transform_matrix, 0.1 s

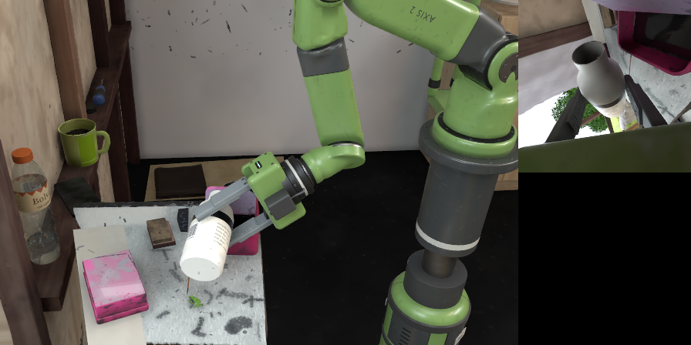R 429 129 83, 85 25 -46, -45 -10 -89, 60. Camera 399 790 608, -5 -84 -54, -100 4 3
matrix: 0.263 -0.447 0.855 0.429 -0.964 -0.100 0.245 0.129 -0.025 -0.889 -0.458 0.083; gripper: 0.060

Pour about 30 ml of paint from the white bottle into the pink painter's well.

matrix: 0.264 -0.444 0.857 0.429 -0.963 -0.072 0.259 0.129 -0.054 -0.893 -0.446 0.084; gripper: 0.057
